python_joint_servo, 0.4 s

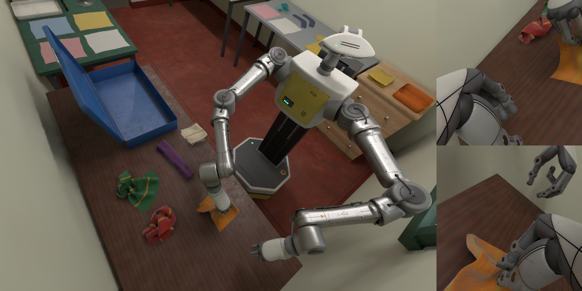R joints 79 14 -68 54 100 -56 -40, 732 120 855, 1 0 -100, 7 100 0, 0, tips 16 38 135, 26 51 134, 8 55 136, -11 47 60. L joints 76 72 -90 95 84 -33 17, 734 357 903, 0 0 -100, -89 46 0, 32, tips 15 -27 134, 26 -74 135, 7 -75 135, -11 -43 72. Torso joints 679. Base. Camera 1001 211 1776, -44 -32 -84, -74 66 14
right.servo_j([1.377, 0.244, -1.190, 0.949, 1.744, -0.980, -0.690])
right.gripper.move(0.000)
right.move_thumb(0.016, 0.038, 0.135)
right.move_index(0.026, 0.051, 0.134)
right.move_middle(0.008, 0.055, 0.136)
right.move_ring(-0.011, 0.047, 0.060)
left.servo_j([1.333, 1.254, -1.564, 1.652, 1.469, -0.570, 0.288])
left.gripper.move(0.032)
left.move_thumb(0.015, -0.027, 0.134)
left.move_index(0.026, -0.074, 0.135)
left.move_middle(0.007, -0.075, 0.135)
left.move_ring(-0.011, -0.043, 0.072)
torso.move(0.679)
base.move(0.000, 0.000, 0.000)

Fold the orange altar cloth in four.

right.servo_j([1.417, 0.296, -1.204, 1.034, 1.766, -0.989, -0.628])
right.move_thumb(0.018, 0.056, 0.130)
right.move_index(0.023, 0.045, 0.132)
right.move_middle(0.006, 0.047, 0.132)
right.move_ring(-0.011, 0.046, 0.060)
left.servo_j([1.333, 1.254, -1.564, 1.652, 1.468, -0.569, 0.289])
left.gripper.move(0.031)
left.move_thumb(0.015, -0.026, 0.134)
left.move_ring(-0.011, -0.044, 0.071)
